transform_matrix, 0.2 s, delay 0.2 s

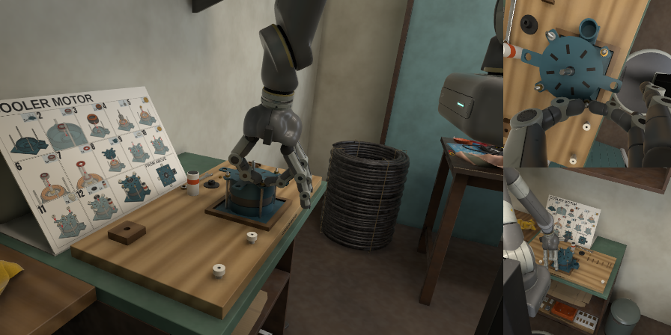R 472 10 115, 12 -15 -98, -98 -15 -10, 5, tips 0 -16 158, 30 97 176, 0 12 160, -30 95 176. Camera 305 635 379, 28 -90 -34, -95 -32 6
matrix: 0.128 -0.985 0.117 0.472 -0.978 -0.145 -0.149 0.010 0.164 -0.095 -0.982 0.115; gripper: 0.005; thumb: 0.000 -0.016 0.158; index: 0.030 0.097 0.176; middle: 0.000 0.012 0.160; ring: -0.030 0.095 0.176

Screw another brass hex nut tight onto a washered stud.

matrix: 0.815 -0.568 0.120 0.472 -0.551 -0.821 -0.148 0.009 0.183 0.055 -0.982 0.115; gripper: 0.008; thumb: 0.000 -0.017 0.158; index: 0.030 0.110 0.168; middle: 0.000 0.014 0.160; ring: -0.030 0.110 0.168
